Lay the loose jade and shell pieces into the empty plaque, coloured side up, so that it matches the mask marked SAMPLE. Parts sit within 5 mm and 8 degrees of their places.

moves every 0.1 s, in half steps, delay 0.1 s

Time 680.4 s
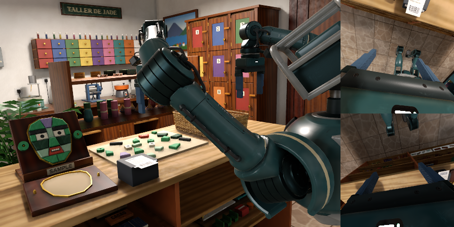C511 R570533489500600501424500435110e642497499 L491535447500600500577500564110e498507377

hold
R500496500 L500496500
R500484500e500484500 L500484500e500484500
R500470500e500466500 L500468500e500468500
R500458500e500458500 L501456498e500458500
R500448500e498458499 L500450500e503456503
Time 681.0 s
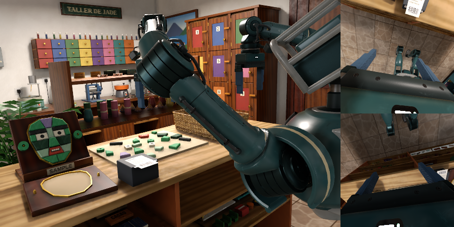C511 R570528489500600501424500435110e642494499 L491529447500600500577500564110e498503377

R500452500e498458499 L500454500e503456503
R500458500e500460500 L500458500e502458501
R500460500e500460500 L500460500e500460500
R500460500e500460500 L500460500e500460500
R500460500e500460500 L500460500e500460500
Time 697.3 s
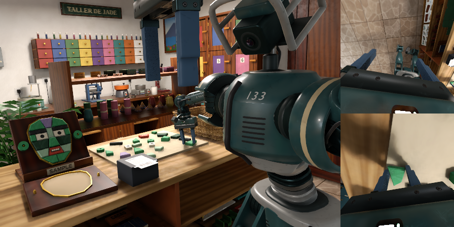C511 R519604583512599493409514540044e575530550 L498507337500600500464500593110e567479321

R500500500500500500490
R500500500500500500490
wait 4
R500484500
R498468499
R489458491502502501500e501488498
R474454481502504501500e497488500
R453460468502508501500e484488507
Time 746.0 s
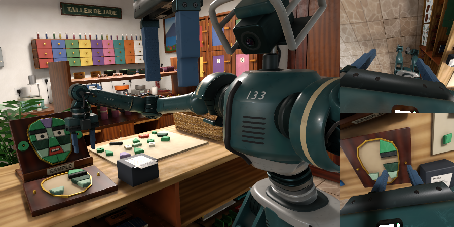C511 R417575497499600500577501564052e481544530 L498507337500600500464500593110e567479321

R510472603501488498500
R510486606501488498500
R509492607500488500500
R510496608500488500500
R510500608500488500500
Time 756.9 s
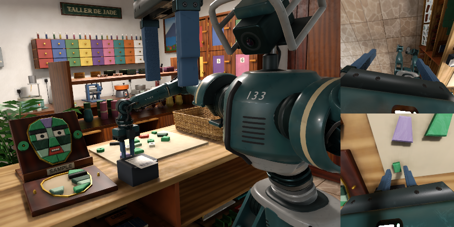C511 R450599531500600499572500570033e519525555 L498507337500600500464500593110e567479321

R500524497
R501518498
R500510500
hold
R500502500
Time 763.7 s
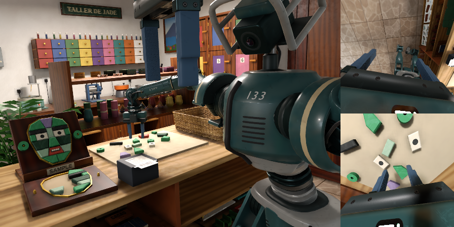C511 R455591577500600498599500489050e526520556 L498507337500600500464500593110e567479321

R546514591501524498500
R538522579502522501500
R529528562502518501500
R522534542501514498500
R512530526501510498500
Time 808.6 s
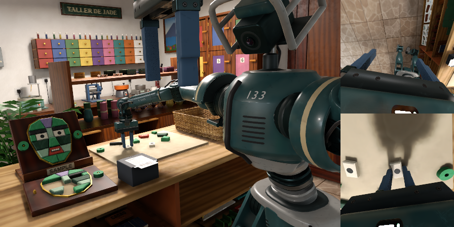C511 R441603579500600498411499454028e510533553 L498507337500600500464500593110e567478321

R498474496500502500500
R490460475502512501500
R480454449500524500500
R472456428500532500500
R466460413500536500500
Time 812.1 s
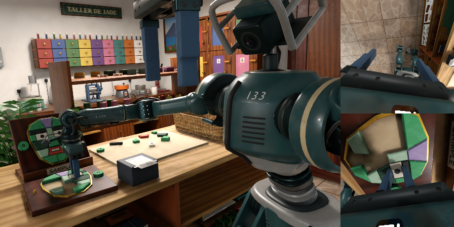C511 R407599488500600500444500583028e475547522 L498507337500600500464500593110e567479321

R502500501500500500510
R500500500500500500506
hold
hold
R500498500
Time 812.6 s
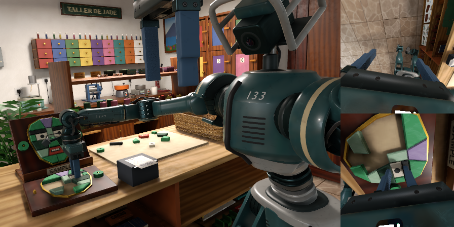C511 R407599488500600500444500583034e475547522 L498507337500600500464500593110e567479321

R500486500
R500472500
R499452502500502500500
R499434504499506502516
R501416508499512502500
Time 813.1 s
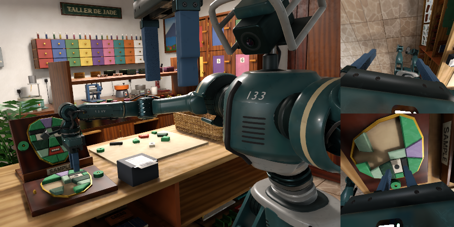C511 R407591489500600500445500583034e475545522 L498507337500600500464500593110e567479321

R501404514499516502500
R500402521499516502500
R498402527499516502500
R498406533497516503500
R499410538498516506500
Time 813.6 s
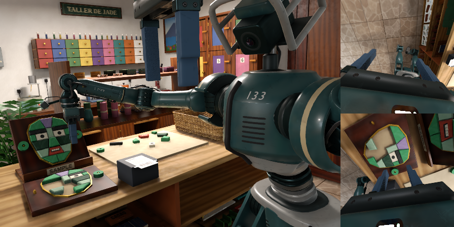C511 R407567493498600499456500590050e474536523 L498507337500600500464500593110e567479321

R498414548498518506500e508454509
R497418556498518506500e514448512
R498426564499516507500e515454513
R497438574498516509500
R497452584498516512500
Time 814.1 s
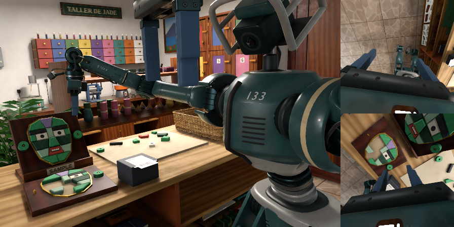C511 R407542509490599497472500596050e477524525 L498506337500600500464500593110e567479321

R497466592498516512500
R496482597498516512500
R495494601500516513500
R497500605500518513500
R497500605500518513500
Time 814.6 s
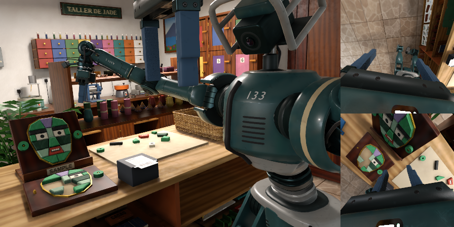C511 R406536533480598497486500599050e482520531 L498507337500600500464500593110e567479321

R497498605500516513500
R497502605500516513500
R497522592501516511500
R497546571503516508500
R499572547503518505500
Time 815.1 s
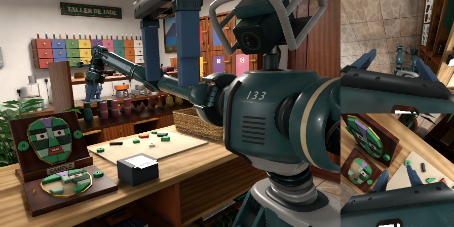C511 R405539563468595500504501600050e484518533 L499507337500600500464500593110e567479321

R499592528502518504500
R502600520502516501500
R503600515500516500500
R502600513499516502500
R502600513499516502500
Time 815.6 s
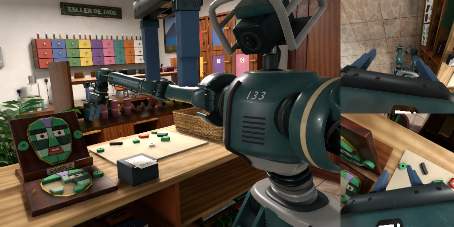C511 R405565570467594507520500598050e492531542 L498507337500600500464500593110e567479321

R504600511500516500500
R504598511500516500500
R504588511500516500500
R504572511500516500500
R503552508500514500500
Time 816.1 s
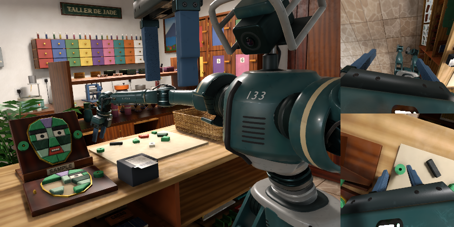C511 R406590573468594511534500594050e495537545 L498507337500600500464500593110e567479321

R503534505502510501500
R502516501
R502504501
hold
R500500500
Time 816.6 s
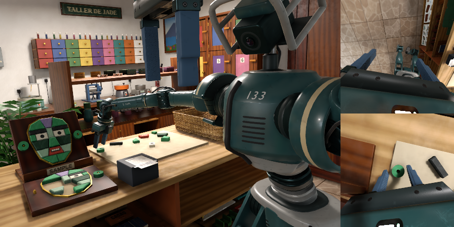C511 R406598575469594514541500591050e495539545 L498507337500600500464500593110e567479321

R500502500
R500514500
R500524500
R500522500
R500514500
R500508500
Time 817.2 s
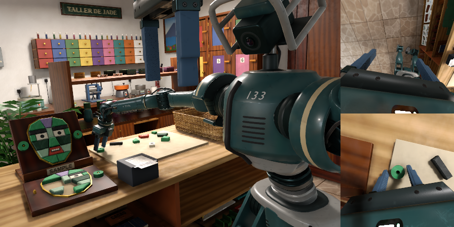C511 R406602575469594514541500591050e495540544 L498507337500600500464500593110e567479321

hold
hold
R500498500500500500460
R500500500500500500460
R500500500500500500460
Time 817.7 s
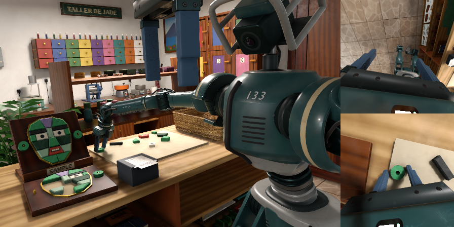C511 R406603575469594514541500591045e494541544 L498507337500600500464500593110e567479321

R500500500500500500463
hold
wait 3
R500488500
R500472500
R500450497500498500500
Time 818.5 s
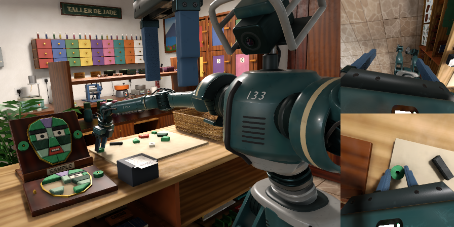C511 R406602575469594514541500591036e495540544 L498507337500600500464500593110e567479321

R498432496498496499500
R498416496498492499500
R498406493500490500500
R498400490500490500500
R498398490500490500500
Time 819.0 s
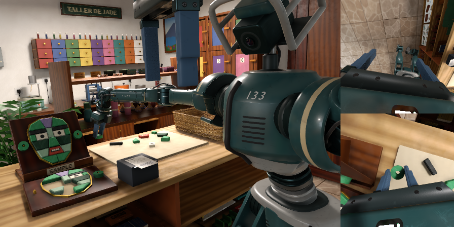C511 R406582574468594512536500593036e496536545 L498507337500600500464500593110e567479321

R496400489500490500500
R496400489500488500500
R496400489500488500500
R498400487500490500500
R498402480500490500500
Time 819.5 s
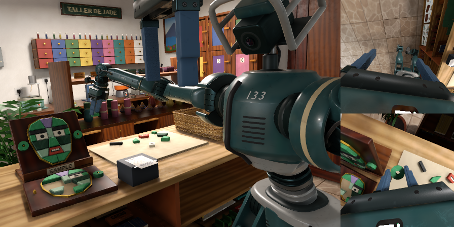C511 R406554571467594508525501597036e490528540 L498507337500600500464500593110e567479321

R498412472501490498500
R499446446501490498500
R499482421500492500500
R500502408500490500500e520528525
R496502397500488500500
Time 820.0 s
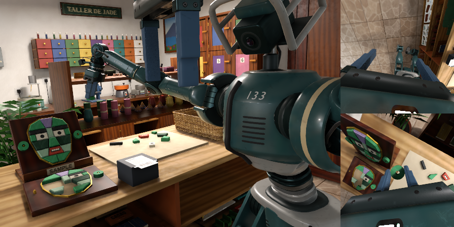C511 R405535559466594506516500599036e486522536 L498507337500600500464500593110e567479321

R491502390498490499500
R485502388497490500500
R478504390497488500500
R472502392500488500500
R466502395500488500500
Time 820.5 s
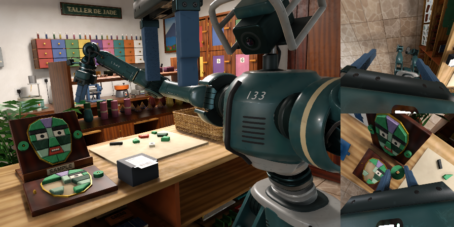C511 R403536529466594502506500600036e485525535 L498507337500600500464500593110e567479321

R462506397500488500500
R459514400499490502500
R458524404499490502500
R459534410500488500500
R459546412500488500500
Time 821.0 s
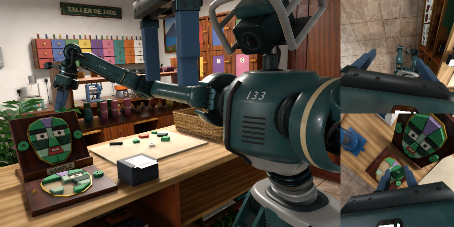C511 R392538501465594498495500600036e474524522 L498507337500600500464500593110e567479321

R462556418500490500500
R467566425500490500500
R473574433499488502500
R478580436499488502500
R481586445499490502500
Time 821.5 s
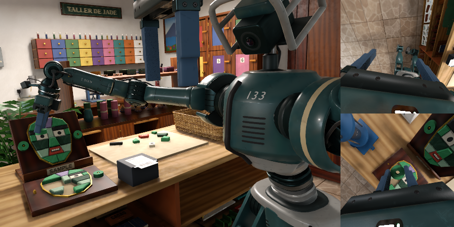C511 R383555479466594495484500599036e467529508 L498507337500600500464500593110e567479321

R486590451500490500500
R491592458500490500500
R493596465499488502500
R497590476500488503500
R499578483500490500500
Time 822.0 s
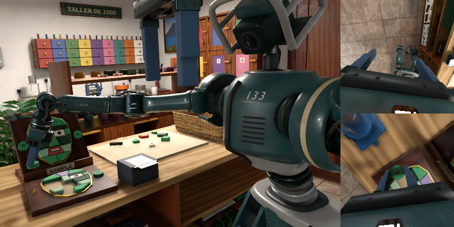C511 R379580466467594491474500597036e465540502 L498507337500600500464500593110e567479321

R500560487500490500500
R502542491500492500500
R503524497
hold
hold
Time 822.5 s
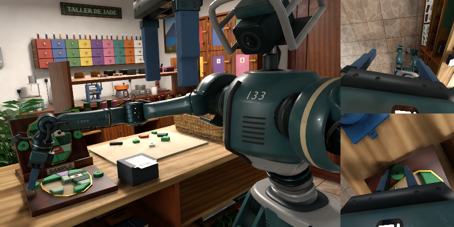C511 R379596463467594489467500594036e465546500 L498507337500600500464500593110e567479321

hold
hold
R500504500
R500510500
R500514500
R500516500
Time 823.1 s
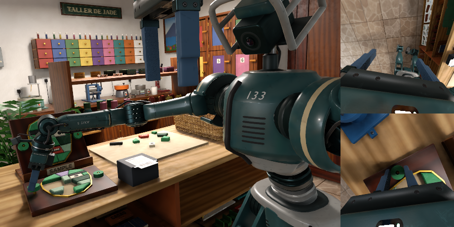C511 R379597463467594489467500594036e466547500 L498507337500600500464500593110e567479321

R500514500
R500512500
R500508500
R500506500
R500504500
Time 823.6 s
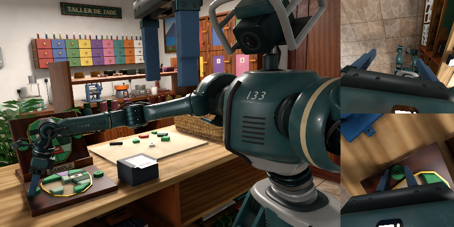C511 R379600463467594489467500594036e466548500 L498507337500600500464500593110e567479321

hold
hold
R500502500500500500510
R500502500500500500507
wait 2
R500494500
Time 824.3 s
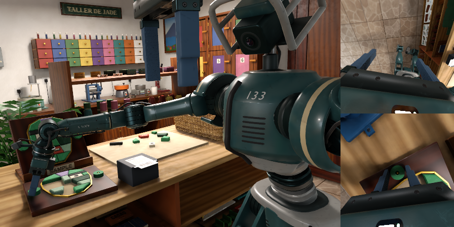C511 R379601463467594489467500594043e466549500 L498507337500600500464500593110e567479321

R500482500
R507470514500502500500
R517462541501506498500
R528462569500514497500
R534464587500520497500
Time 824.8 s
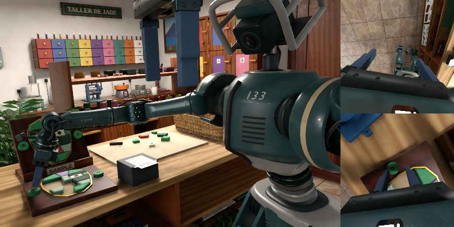C511 R381594469467594490470499596043e467546505 L498507337500600500464500593110e567479321

R540470598501526496500
R543476600501528496500
R546482600501526496500
R548486601500526494500
R549490602498526496500
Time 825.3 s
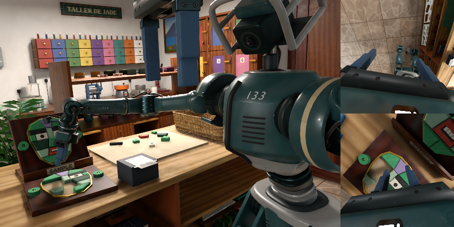C511 R393587496469595499495500600043e477543526 L498507337500600500464500593110e567479321

R550494598500526497500
R552496599501526496500
R552498599500526494500
R552498597498528496500
R552500597498528496500
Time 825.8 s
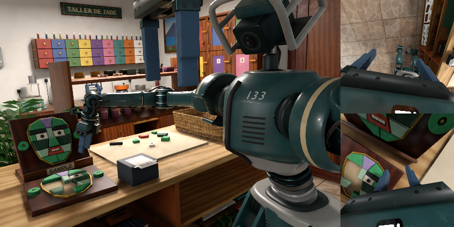C511 R407586524473596505520500598043e492539543 L498507337500600500464500593110e567479321

R552500597500526494500
R553500595500526494500
R553500595500526497500
R552500597500526497500
R550500595498526496500
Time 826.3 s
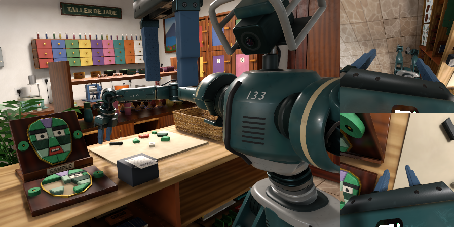C511 R422586551478597510544500590043e507533552 L498507337500600500464500593110e567479321

R549502594498526496500
R547504593497526497500
R547506593497526497500e526494509
R544508593500528497500
R543512592500528497500
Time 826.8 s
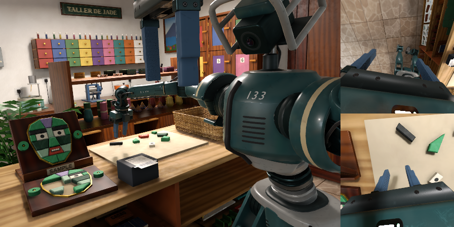C511 R435587577484598513566501575043e517529555 L499507337500600500464500593110e567479321

R541520590498526496500
R538524591497526497500
R533528581498526499500
R528532566500526500500
R521532547500524500500
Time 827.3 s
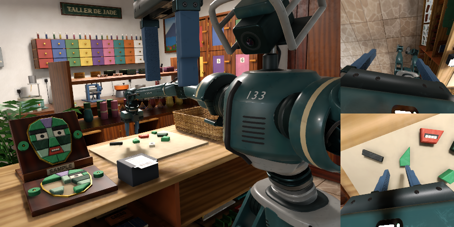C511 R445594601490599514583501556043e516530555 L498507337500600500464500593110e567479321

R512528529501518498500
R505520512501512498500
hold
R502502501
hold
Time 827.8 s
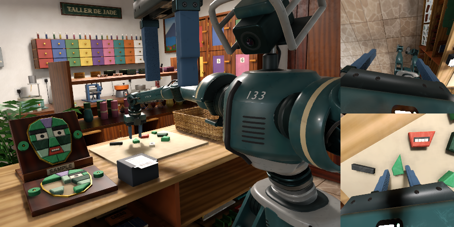C511 R448599606492599515589500545043e511533553 L498507337500600500464500593110e567479321

hold
R498512499
R498524499
R500522500
R502514501
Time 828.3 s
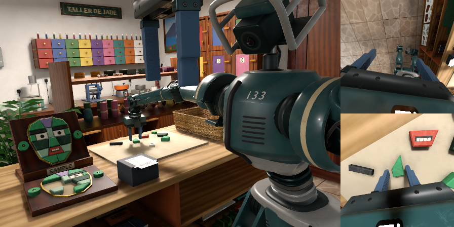C511 R447603606492599515589500545043e511533553 L498507337500600500464500593110e567479321

R500506500
R500502500
hold
R500500500500500500460
R500502500500500500460
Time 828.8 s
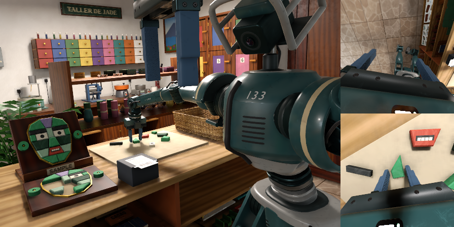C511 R447604606492599515589500545043e510534553 L498507337500600500464500593110e567479321

R500502500500500500462
hold
hold
hold
R500490500
R500476497
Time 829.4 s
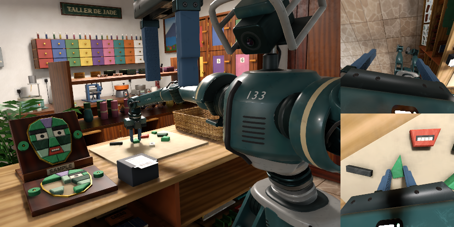C511 R447604606492599515589500545032e510534553 L498507337500600500464500593110e567479321

R493462478500494500500
R484454454500488500500
R478454434500480500500
R474460417499472502500
R470468409499470502500
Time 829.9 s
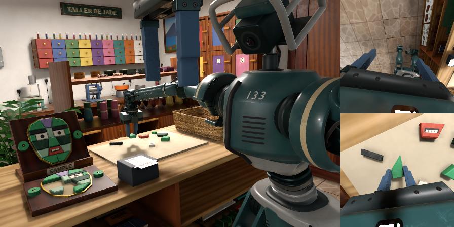C511 R444593595491599514583500556032e516530555 L498507337500600500464500593110e567479321

R468474405498468499500e509502502
R470480403498468499500
R468486402500468500500
R471490402500468500500
R472494400498470499500
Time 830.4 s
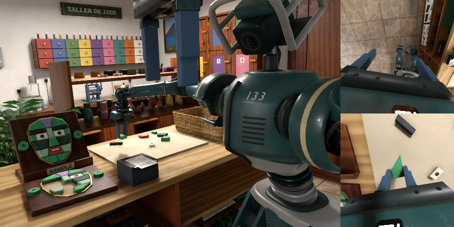C511 R435587568486598511562500578032e518529556 L498507337500600500464500593110e567479321

R471498399498470499500
R471502399500468500500
R471502399499468502500
R472500400499468502500
R474500399500468500500
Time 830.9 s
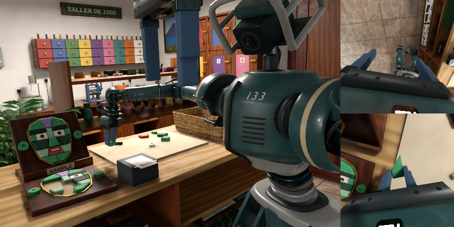C511 R428586540484598506536500593032e511532553 L498507337500600500464500593110e567479321

R475500397498470499500
R474500399498470499500
R474500399500468500500e448516471
R474500399499468502500
R476500395499468502500
